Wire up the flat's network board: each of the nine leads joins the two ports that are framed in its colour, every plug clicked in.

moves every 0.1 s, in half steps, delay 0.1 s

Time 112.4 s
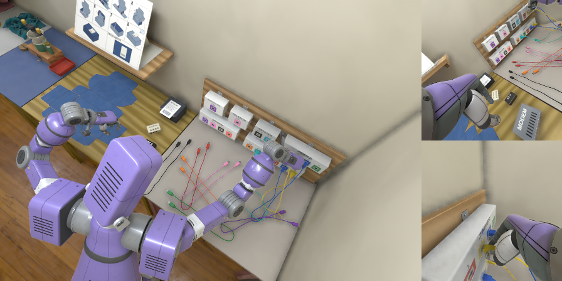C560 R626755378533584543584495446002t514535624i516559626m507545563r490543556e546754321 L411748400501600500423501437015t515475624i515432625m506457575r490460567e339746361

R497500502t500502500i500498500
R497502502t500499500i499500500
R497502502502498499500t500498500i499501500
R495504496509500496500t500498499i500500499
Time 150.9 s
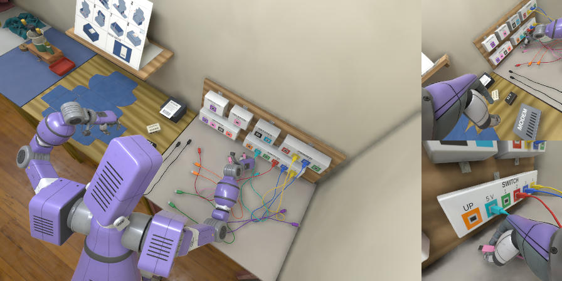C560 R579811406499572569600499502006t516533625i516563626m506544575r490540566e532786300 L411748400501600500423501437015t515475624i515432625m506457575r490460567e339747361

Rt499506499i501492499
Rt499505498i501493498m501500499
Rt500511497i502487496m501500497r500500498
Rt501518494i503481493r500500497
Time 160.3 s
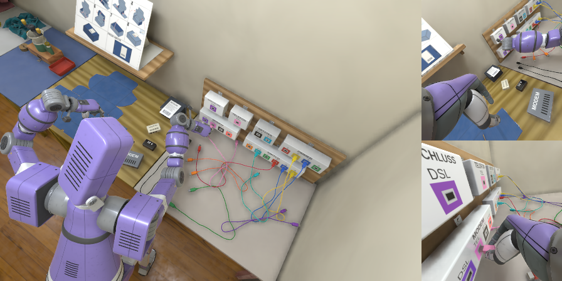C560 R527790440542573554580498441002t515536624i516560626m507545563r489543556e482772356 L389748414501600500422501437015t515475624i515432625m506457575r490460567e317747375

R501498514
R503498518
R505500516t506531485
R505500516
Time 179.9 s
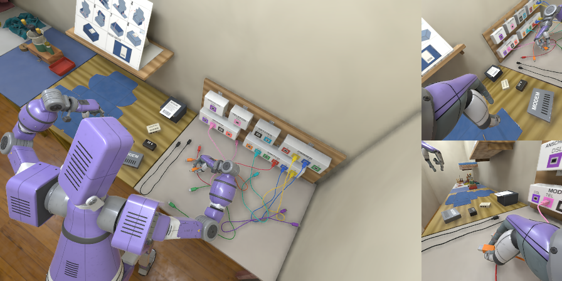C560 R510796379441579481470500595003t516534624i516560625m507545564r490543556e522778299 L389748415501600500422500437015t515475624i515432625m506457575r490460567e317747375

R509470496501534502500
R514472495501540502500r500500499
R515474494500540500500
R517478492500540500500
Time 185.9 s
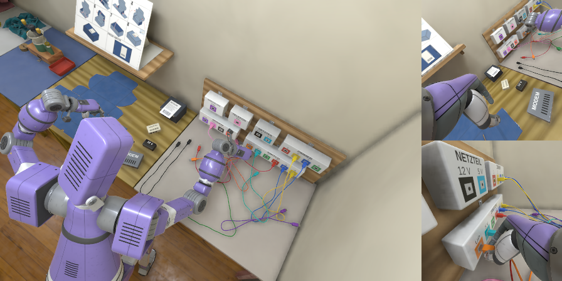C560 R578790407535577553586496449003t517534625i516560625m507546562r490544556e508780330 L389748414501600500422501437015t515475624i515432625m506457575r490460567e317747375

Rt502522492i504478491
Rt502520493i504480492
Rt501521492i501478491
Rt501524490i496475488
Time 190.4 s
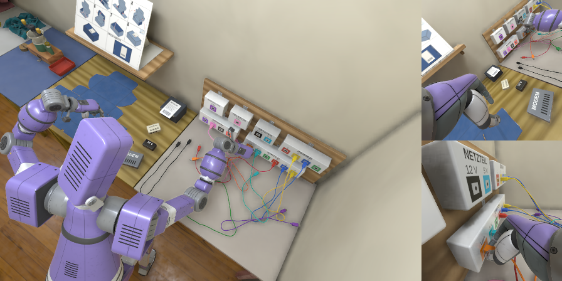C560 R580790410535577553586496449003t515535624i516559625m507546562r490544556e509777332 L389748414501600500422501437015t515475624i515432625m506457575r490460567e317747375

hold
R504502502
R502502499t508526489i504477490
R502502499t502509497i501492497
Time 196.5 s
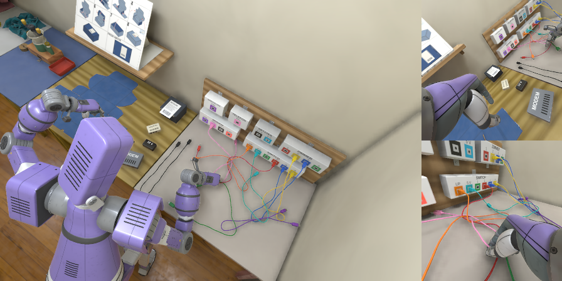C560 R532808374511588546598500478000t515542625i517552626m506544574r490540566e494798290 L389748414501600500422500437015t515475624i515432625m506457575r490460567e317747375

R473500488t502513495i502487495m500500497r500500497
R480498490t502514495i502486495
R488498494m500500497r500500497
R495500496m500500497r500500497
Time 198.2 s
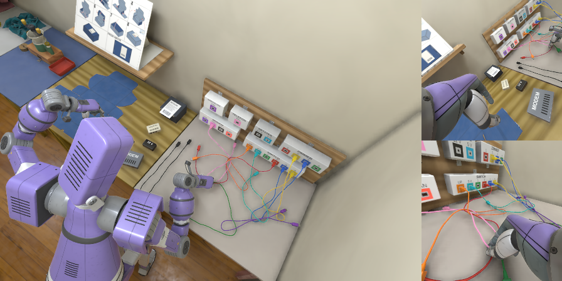C560 R524808370509588546598500482000t515542625i518551626m506545563r490543556e491799285 L389748414501600500422500437015t515475624i515432625m506457575r490460567e317747375

R481504492501492502500
R489502496501496502500t501507497i500494497m500500502r500499502
Rt500494499i498507499m500498507r500498506
Rt500484500i498516500m500499507r500499507
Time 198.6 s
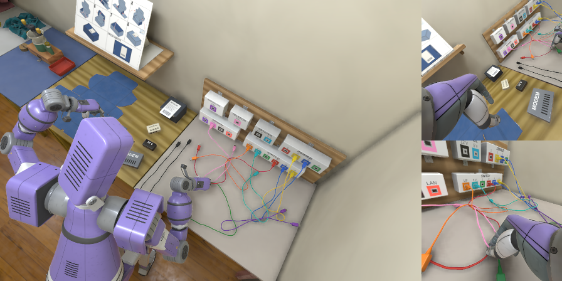C560 R519809369505588547599500489000t515542624i517552625m506545564r490542557e490799280 L389748414501600500422501437015t515475624i515432625m506457575r490460567e317747375

Rt500482500i498517500r500500507
Rt500488500i499514500m500500502r500499505
Rt500496500i499509499m500500502
Ri500502500m500500502
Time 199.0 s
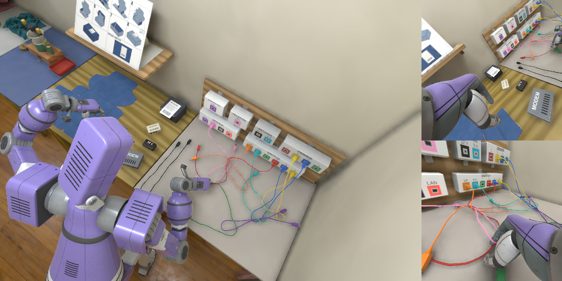C560 R519809369505588547599500489017t515525624i515570625m507543571r490540565e490799280 L389748414501600500422501437015t515475624i515432625m506457575r490460567e317747375

Ri500498500m500500502
Ri500496501m500500502
Rm500500502
Ri500497500
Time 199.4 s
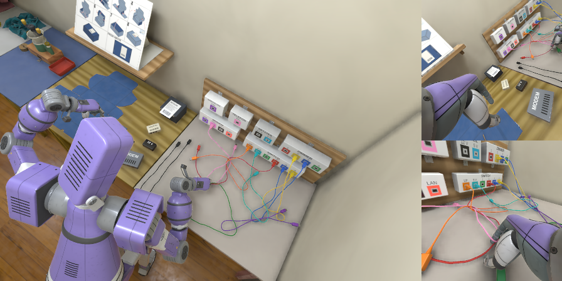C560 R519809369505588547599500489017t515525624i515570626m507543573r490540566e490799280 L389748414501600500422501437015t515475624i515432625m506457575r490460567e317747375

R500498500
R501486502i500498500
R504472505i500498500
R507452510
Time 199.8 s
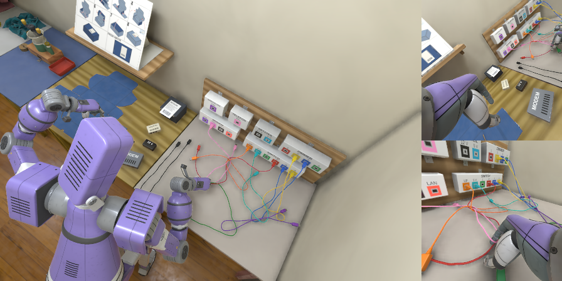C560 R520807369505588547599500489016t515525624i515568626m507543574r490540566e491799282 L389748414501600500422501437015t515475624i515432625m506457575r490460567e317747375

R507442512i500500499e530492543
R507440512i500501500e532490546
R506452508
R504472505
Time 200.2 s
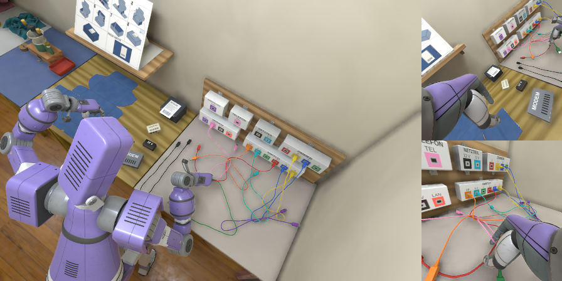C560 R521796371505588547599500489016t515525624i515568625m507543574r490540566e496797291 L389748414501600500422501437015t515475624i515432625m506457575r490460567e317747375

R501488502
hold
R500500500
hold
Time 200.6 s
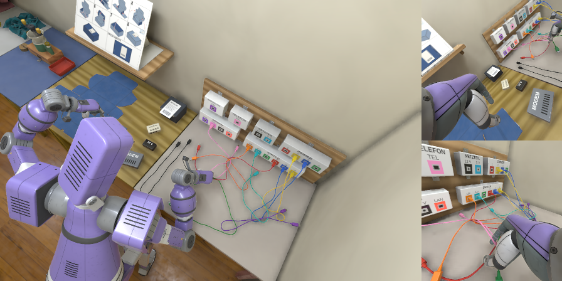C560 R521793372505588547599500489016t515525624i515569626m507543574r490540566e497797292 L389748414501600500422501437015t515475624i515432625m506457575r490460567e317747375

hold
R518488497i499499499
R539474496
R564460505
R578454517502506499500
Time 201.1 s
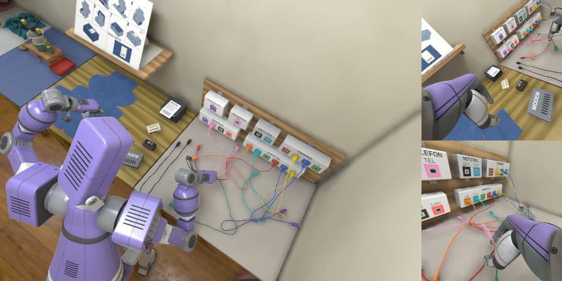C560 R528789371505588547599500489015t515525624i515568625m507543574r490540566e501795294 L389748414501600500422501437015t515475624i515432625m506457575r490460567e317747375

R585452536506514498500
R580460553510522497500i500500501e532474566
R573476570513526498500i500501501e521474572
R567492580514528495500e510478573
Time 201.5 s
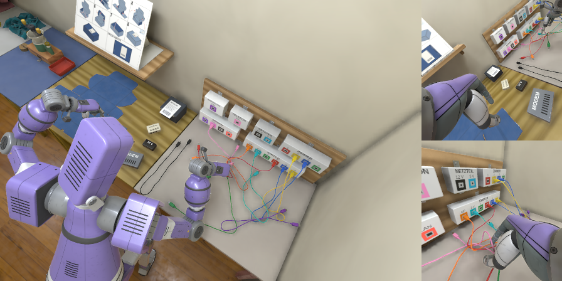C560 R545781382512585551597501476016t515525624i515568626m507543574r490540566e507790307 L389748414501600500422501437015t515475624i515432625m506457575r490460567e317747375

R558512584514526495500e496484568
R552530586512526493500
R546550581511524494500
R538564571509520496500
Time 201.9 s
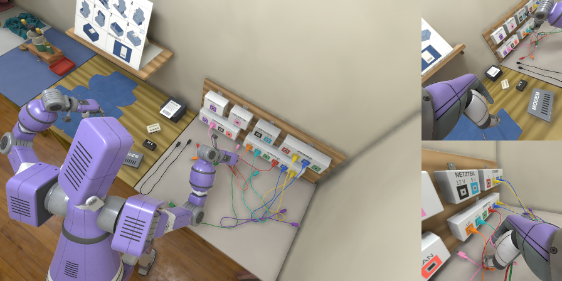C560 R556784397523581554592500461016t515525624i515569626m507543574r490540566e506787318 L389748414501600500422500437015t515475624i515432625m506457575r490460567e317747375

R533572558508514497500
R525570544i500499499
R518560527
R510544517
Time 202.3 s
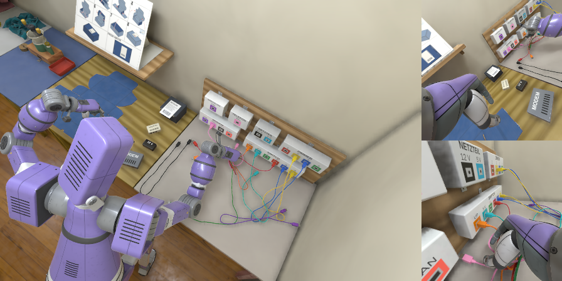C560 R563799408528578555588501453015t515525624i515568625m507543574r490540566e502786327 L389748414501600500422501437015t515475624i515432625m506457575r490460567e317747375

R506528508
Ri500501500
hold
hold
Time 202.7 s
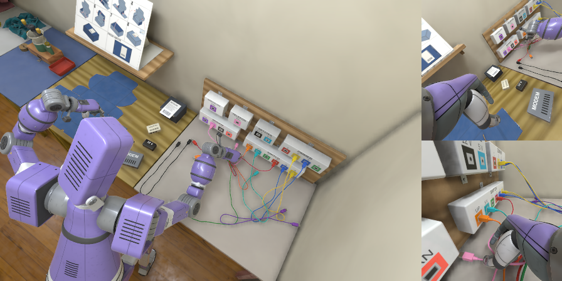C560 R564802409529578555588501453015t515525624i515568625m507543574r490540566e502786327 L389748414501600500422501437015t515475624i515432625m506457575r490460567e317747375

Ri500501501
hold
hold
hold
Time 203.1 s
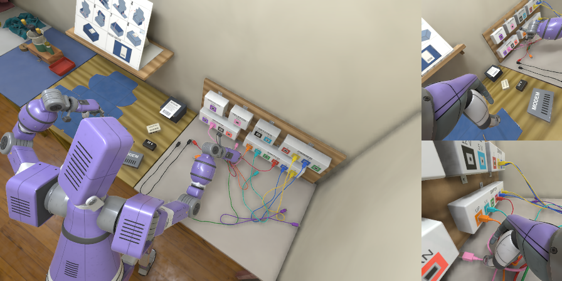C560 R564802409529578555588501453016t515525624i515569626m507543574r490540566e502786327 L389748414501600500422501437015t515475624i515432625m506457575r490460567e317747375

hold
hold
Ri500499500
hold
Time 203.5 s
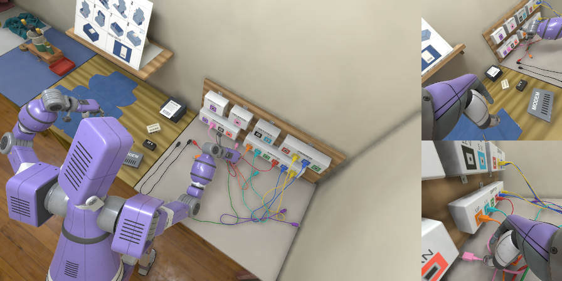C560 R564802409529578555588501453016t515525624i515569626m507543574r490540566e502786327 L389748414501600500422501437015t515475624i515432625m506457575r490460567e317747375

R501500502i500499499
R503502510505498496500
R507504522509496496500e506498498
R508510531514492492500e505500496
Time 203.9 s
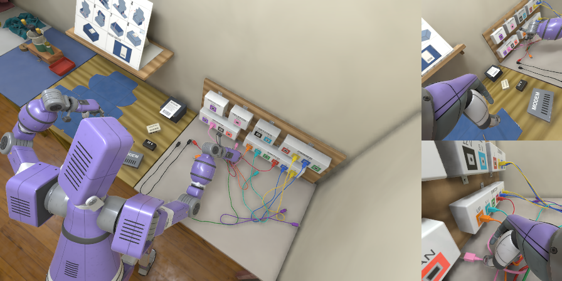C560 R564803412529576558589500455015t515525624i515567625m507543574r490540566e502786327 L389748414501600500422501437015t515475624i515432625m506457575r490460567e317747375

R510512537520488490500i500501500
R510518537518488491500
R512522536514492495500
R510524530i499501501
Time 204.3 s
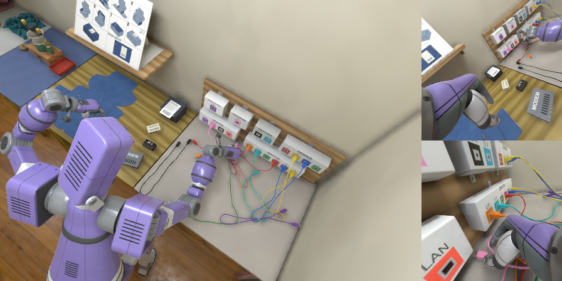C560 R567805419529567568592500461016t515525624i515568625m507543574r490540566e502786327 L389748414501600500422501437015t515475624i515432625m506457575r490460567e317747375

R505524524
R502520516
R501518512
R500514507m499500500
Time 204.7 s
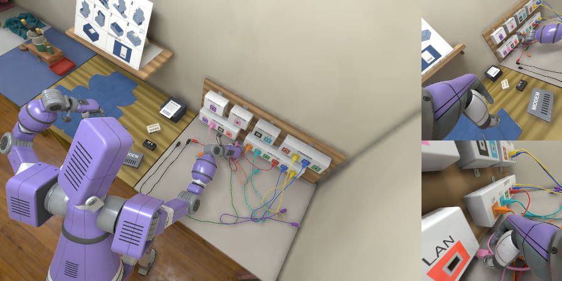C560 R568808423529567569592500461016t515525624i515569626m507543574r490540567e501784331 L389748414501600500422501437015t515475624i515432625m506457575r490460567e317747375

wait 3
Ri500499500
hold
hold
R492498489m500501501r500500499
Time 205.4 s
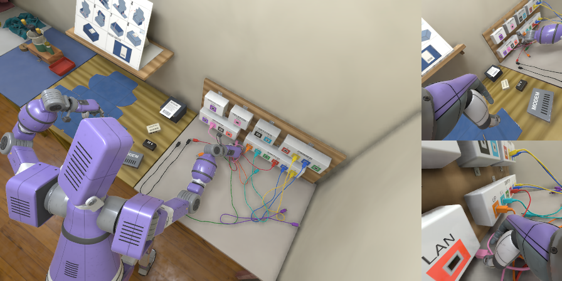C560 R568809423529567569592499461016t515525624i515568626m506543574r490540567e501784331 L389748414501600500422501437015t515475624i515432625m506457575r490460567e317747375

R485484474i500500499
R479466456503500500500r501500499
R474450442r501500499
R467444432m500500499e506522438
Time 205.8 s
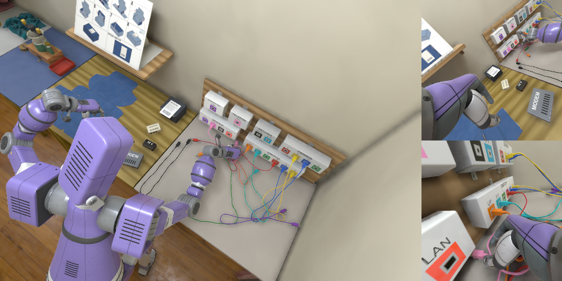C560 R565804417529566569592500461016t515525624i515568625m506544575r490540566e501789323 L389748415501600500422500437015t515475624i515432625m506457575r490460567e317747375

R463446428498498501500r499500500e509518438
R462450429492496503500r499500501e509512446
R460456430486492505500e512506453
R457460430480490507500e515502456
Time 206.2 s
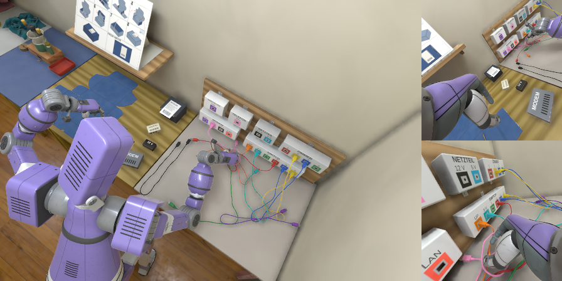C560 R557793402527568568593500463016t515525624i515568625m506544574r490540566e503792311 L389748414501600500422501437015t515475624i515432625m506457575r490460567e317747375

R453468428479488508500e514500459
R452476426476488508500e513498460
R452484426476486508500e513498460
R456494431476486508500e508498461
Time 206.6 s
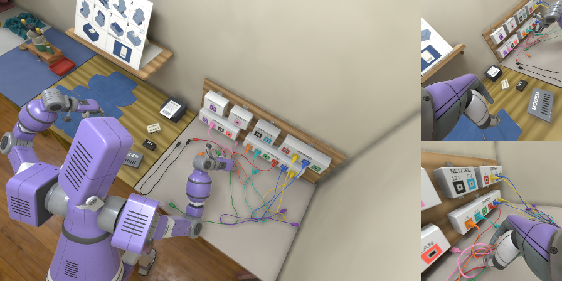C560 R548788387518579559596500471016t515525624i515568625m506544574r490540566e506792303 L389748414501600500422501437015t515475624i515432625m506457575r490460567e317747375

R460504440478488507500e505500464
R468508454485494504500e500502470
R476510465491496502500
R488506481496498501500
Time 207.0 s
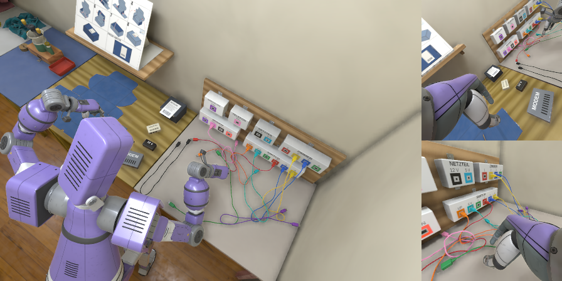C560 R540788377512585551597500477016t515525624i515568625m506544574r490540566e506792297 L389748414501600500422501437015t515475624i515432625m506457575r490460567e317747375

R497502492
hold
hold
hold
R492498516
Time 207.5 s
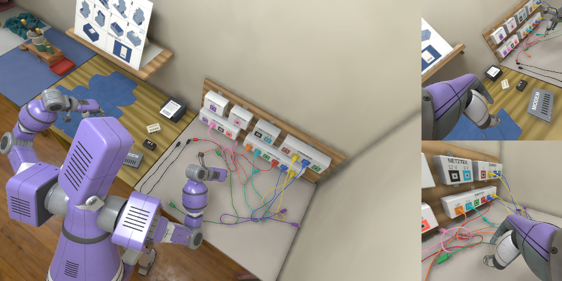C560 R539789374511586549598500478016t515525624i515568625m506544574r490540566e506792295 L389748414501600500422501437015t515475624i515432625m506457575r490460567e317747375

R482494533500498500500
R476492548500494500500
R473490560500488500500
R475492566500482500500
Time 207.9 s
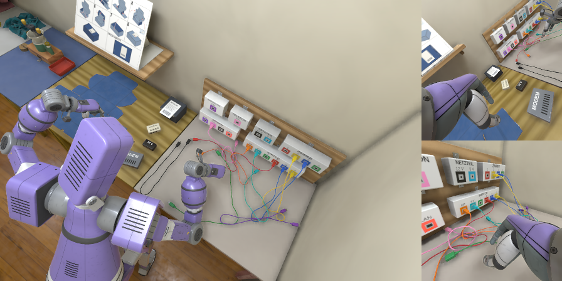C560 R535788381510587549598500481016t515525624i515568625m506544574r490540566e505792304 L389748414501600500422500437015t515475624i515432625m506457575r490460567e317747375

R478494567503476500500
R483498568503468500500e509488526
R487500570503464500500e513486520
R494504565503462500500
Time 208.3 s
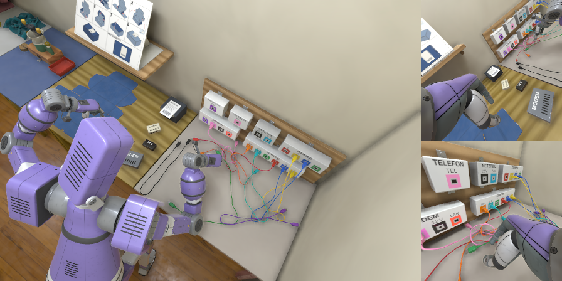C560 R531787396500586551600500500016t515525624i515568625m506544574r490540566e507790310 L389748414501600500422501437015t515475624i515432625m506457575r490460567e317747375

R497508560503462500500
R502514553503462500500
R503518548503460500500
R504522539503460500500
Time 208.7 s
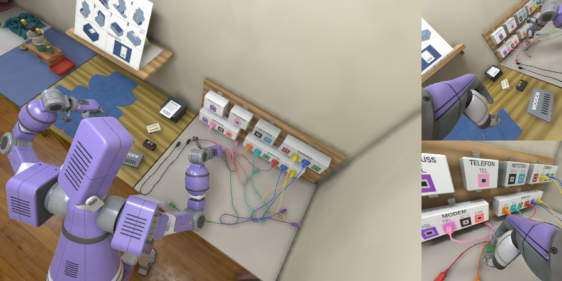C560 R529789408486586550596500526016t515525624i515568625m506544574r490540566e509787312 L389748414501600500422501437015t515475624i515432625m506457575r490460567e317747375

R506526531503462500500
R506532525503462500500
R508536521504464502500
R512550513503474500500
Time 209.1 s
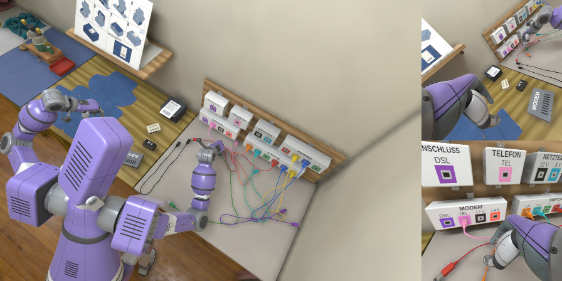C560 R530795414473585545586500552016t515525624i515568625m506544574r490540566e512785311 L389748414501600500422501437015t515475624i515432625m506457575r490460567e317747375

R519558506501486502500
R533552490
R546534478
R547520472
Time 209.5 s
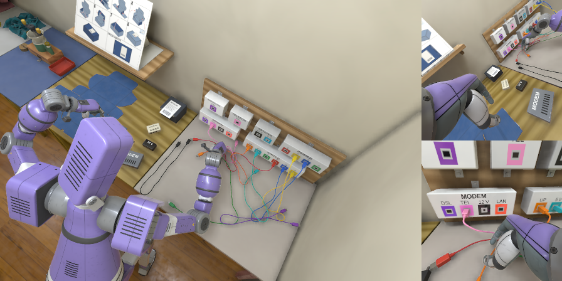C560 R535805414468584543580501559016t515525624i515568625m506544574r490540566e513785307 L389748415501600500422501437015t515475624i515432625m506457575r490460567e317747375

R539512476
R525516484
R514516492
R506512498
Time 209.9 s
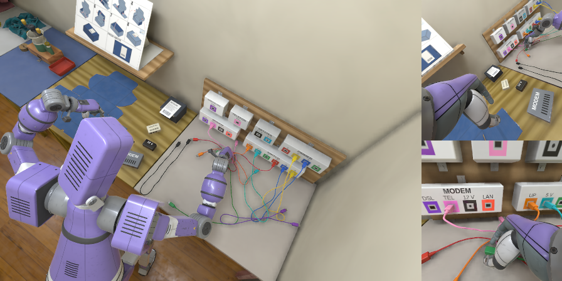C560 R542808410468584543580500559016t515525624i515568625m506544574r490540566e514785304 L389748414501600500422501437015t515475624i515432625m506457575r490460567e317747375

hold
hold
hold
hold
R500504500500498500500
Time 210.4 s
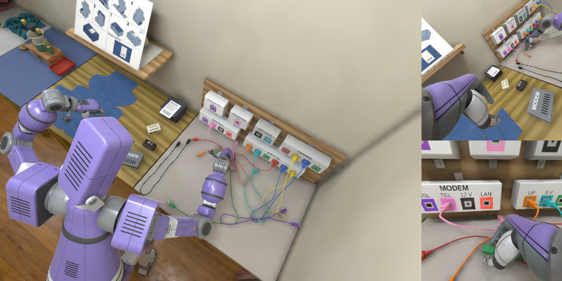C560 R542809410468584543581500559016t515525624i515568625m506544574r490540566e514785304 L389748414501600500422501437015t515475624i515432625m506457575r490460567e317747375

R500508500t500503500i500499501
R502508499t500505500i500497501
Rt500505500i500496500
R500502500t500505500i500493500
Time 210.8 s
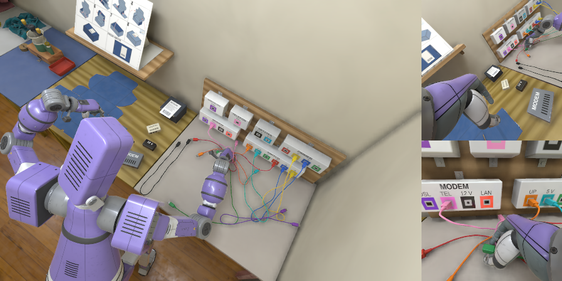C560 R542810410468584543580500560011t515529625i515566626m506544574r490540566e514785304 L389748414501600500422501437015t515475624i515432625m506457575r490460567e317747375

Rt500504500i501493500
Rt500505500i501494500
Rt500505500i501493500
Rt500504499i501494499
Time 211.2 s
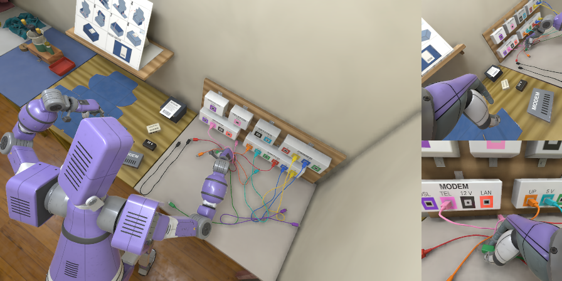C560 R542810410468584543580500560005t516532625i516561627m506544574r490540566e514785304 L389748414501600500422501437015t515475624i515432625m506457575r490460567e317747375

Rt500511497i501487496m500500498r500500498
Rt501518494i503481493m500500497r500500497
Rt501520494i503480493m500500497
Ri503481493m500500497r500500497
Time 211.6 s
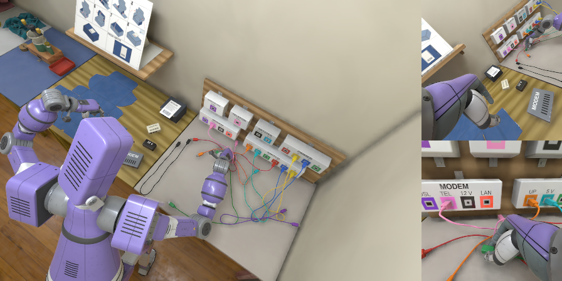C560 R542810410468584543580500560003t516533625i516558626m506544571r490540564e514785304 L389748414501600500422501437015t515475624i515432625m506457575r490460567e317747375

R501502502m500500497r500500497
Rm500500497
Rm500500497r500501497
hold
R500502500m500500497r500501497
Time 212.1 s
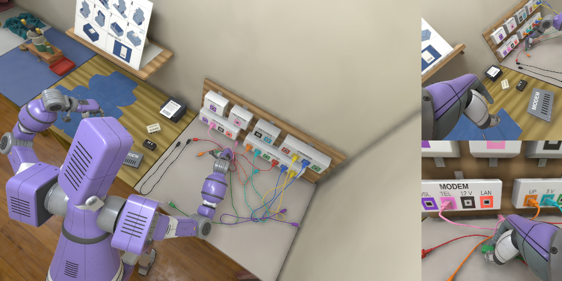C560 R542810410467584543580501560003t515533625i516558626m506544567r490541560e514785304 L389748414501600500422501437015t515475624i515432625m506457575r490460567e317747375

R498498497
R494490492m500500497r500501498
R490474483t501517495i503483494r500501498e510494480
R485460476t501512496i502488496m500501498
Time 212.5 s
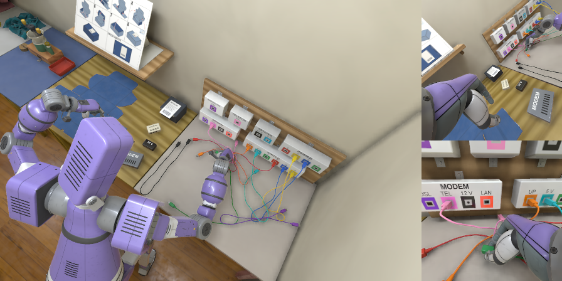C560 R541809409468584543580501560003t515533625i516558626m506545564r490542557e515784302 L389748415501600500422500437015t515475624i515432625m506457575r490460567e317747375

R480452470t501511497i502489497m500500499
R480454470r500500501
R487470480t501512497i502488496m500500501
R497488492t501511497i502489496
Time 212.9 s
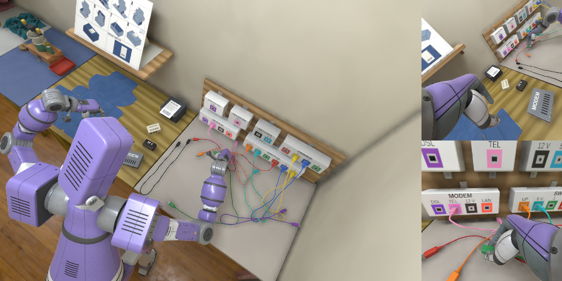C560 R538800403468584543580500560004t515533625i516559627m506545563r490543556e517783297 L389748414501600500422501437015t515475624i515432625m506457575r490460567e317747375

Rm500500501
hold
Ri501489497
R500496500500502500500t501513496i501487496
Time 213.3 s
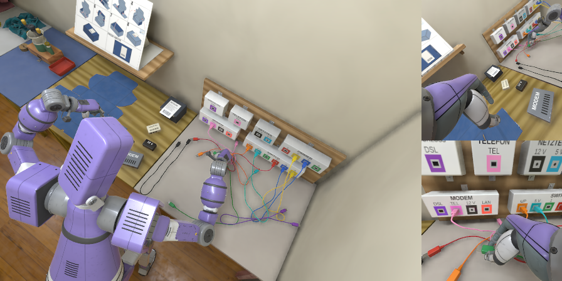C560 R538799402468584543580500560004t515533625i517559626m506545564r490543557e517783297 L389748414501600500422500437015t515475624i515432625m506457575r490460567e317747375

R503484498500508500500t502516495i502484494
R507470492500516500500m500500499r500500499
R515464486500526500500
R524464479501534502500
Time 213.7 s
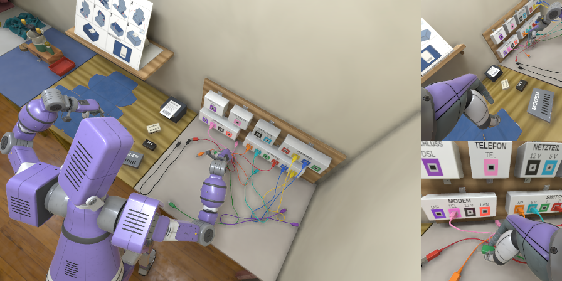C560 R539795401471584545585500553004t515533625i516558626m506545564r490543556e517783297 L389748414501600500422500437015t515475624i515432625m506457575r490460567e317747375

R534468472501540502500
R542474469500540500500
R549478466500540500500t502517495i502483494
R554480465501538502500t502516495i502484494m500500499
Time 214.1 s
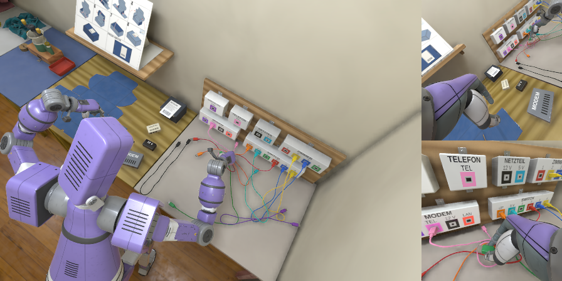C560 R545790397482584552595501531004t515533625i516558626m506545563r490543556e516784298 L389748414501600500422501437015t515475624i515432625m506457575r490460567e317747375

R561484462501540502500
R564490462500540500500
R568494464500540500500
R569496466502540499500
